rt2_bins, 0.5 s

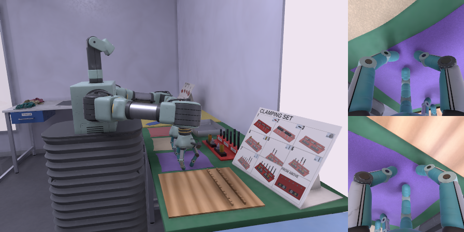R 410 -128 16, 0 -1 -100, -100 1 0, 39, tips 0 -27 146, 26 14 147, -23 14 147. L 413 57 15, 0 0 -100, 100 -1 0, 33, tips 0 25 147, 20 -12 146, -21 -13 146. Base. Camera 175 -1238 486, 16 97 -20, 98 -17 -3

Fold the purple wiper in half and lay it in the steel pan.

0 128 128 127 128 128 128 205 128 135 128 129 129 128 133 124 129 128 128 129 128 128 128 223 128 120 127 117 134 126 136 132 127 128 128 128
